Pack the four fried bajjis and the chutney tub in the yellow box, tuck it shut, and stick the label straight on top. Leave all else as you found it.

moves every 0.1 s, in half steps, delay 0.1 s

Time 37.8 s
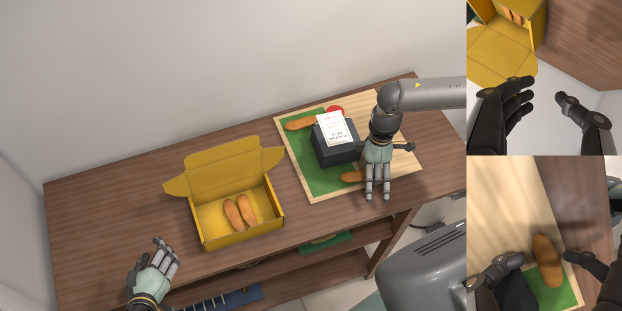C559 R582798412501599489502489401049t500466630i523603629m500533632r477601631e644691400 L441752337496550586415544470031t500525645i523477646m500477646r477477646e447708199

R502514500
hold
hold
Rt500501500m500498499r500502498
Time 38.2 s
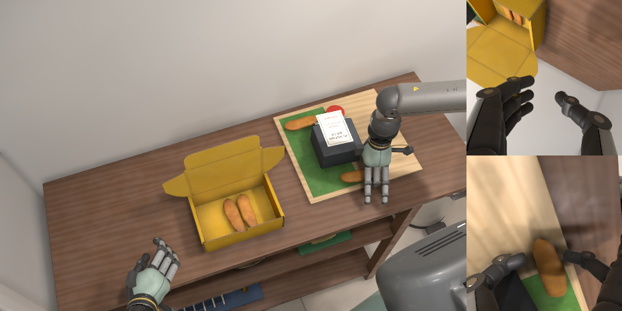C559 R582801412500599490502490401048t500467629i523603629m500533632r477601631e644693401 L441752337496550586415544471031t500525645i523477646m500477646r477477646e447708199

Rt500504500m500495499
hold
Rm500496500
Rt500506501m500495500
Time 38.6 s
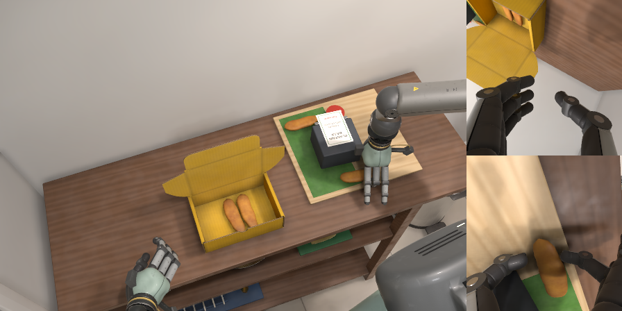C559 R582801413500599490502490401042t500469628i523603629m500529631r477600631e644693401 L441752337496550586415544471031t500525645i523477646m500477646r477477646e447708199

Rt500506501m500495500
Rm500495500
Rm500495500
Rm500495500
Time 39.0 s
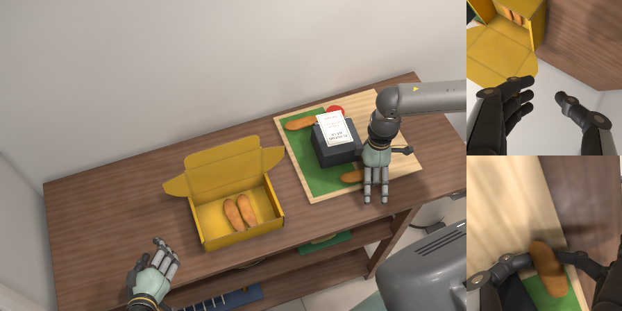C559 R582801412500599490502490401032t500474629i523603629m500524631r477600631e644693401 L441752337496550586415544471031t500525645i523477646m500477646r477477646e447708199

Rt500498500m500499499
Rt500499499i500499501m500497498r500501499
Rt500502499i500494505m500494497r500499501
Rt500503499m500492497r500495504
Ri500494505r500493505
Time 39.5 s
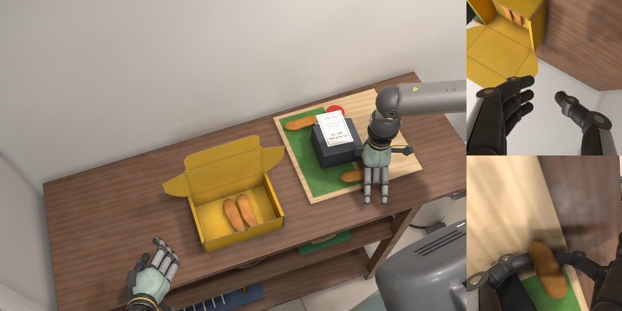C559 R582801412500599490502490401029t500474628i523600631m500521630r477599632e644693401 L441752337496550586415544470031t500525645i523477646m500477646r477477646e447708199

Rt500505499i500494505m500493498r500493505
Rt500506499i500494505m500493498r500493505
Ri500493505r500493504
Ri500493504m500493498r500493504
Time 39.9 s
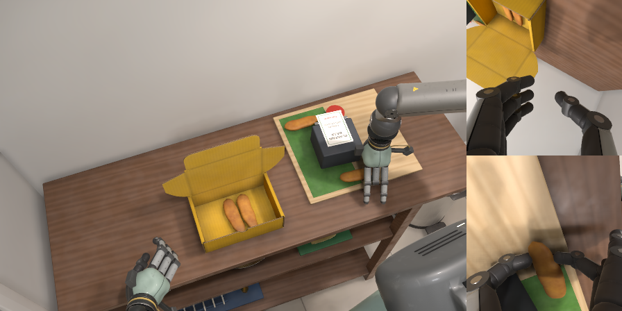C559 R582801412500599489502489401027t500475628i523593637m500520630r477591639e644693401 L441752337496550586415544471031t500525645i523477646m500477646r477477646e447708199

R504494496r500494503
R504486496i500495503m500492497r500494503
R502476498i500493504m500493498r500494503
R500462500502500500500t500503499i500494503m500496499
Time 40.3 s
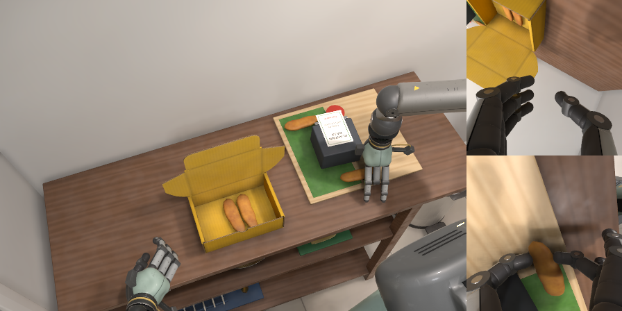C559 R582800412500599489502489401025t500476628i523586641m500519630r477583643e644693401 L441752337496550586415544470031t500525645i523477646m500477646r477477646e447708199

R500438498506500499500i500499500m500498499r500501500
R500414496510502501500i500503498r500504498
R495394492512512501500i500505497r500506497e518456482
R489390485510528499500m500497499e503444486
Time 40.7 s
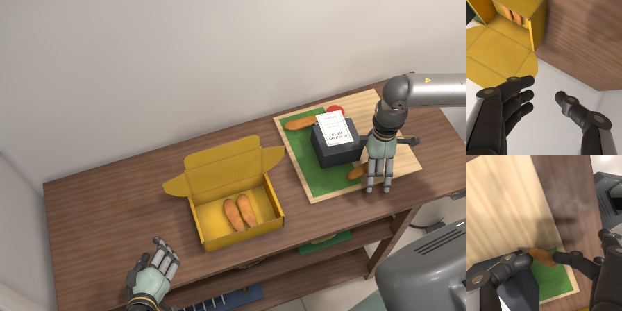C559 R582785412500600495501495400024t500476628i523584642m500518630r477583643e648689398 L441752337496550586415544471031t500525645i523477646m500477646r477477646e447708199

R476424474506556497500t500503499i500501500m500495498r500501499e484450495
R463466465504584498500t500503500i500497502m500494499r500498501e466468507
R458492462500592498500t500501501i500517488m500501501r500517488e461486514
R474498474498560500500t500503501m500499502
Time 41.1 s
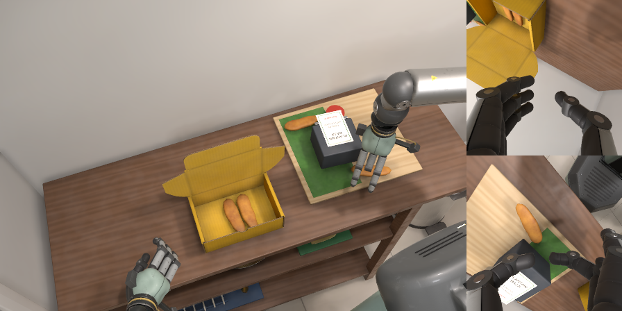C559 R576771406500600500455500411016t500479628i523585642m500513628r477585642e647679397 L441752337496550586415544470031t500525645i523477646m500477646r477477646e447708199

R493500491498522500500t500504501m500497502
R504500498t500505501m500496501
Rt500505500m500495500
Rt500505500m500495500
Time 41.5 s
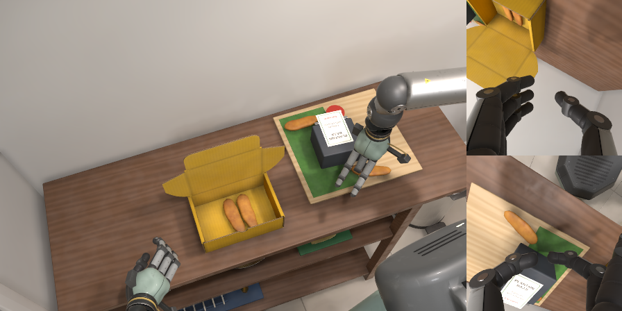C559 R574771404500600499439499421010t500483629i523602629m500511631r477602630e643678398 L441752337496550586415544471031t500525645i523477646m500477646r477477646e447708199

Rt500504500m500495500
Rt500504500m500495500
Rt500504500
R504500502500496500500t500499500m500506500
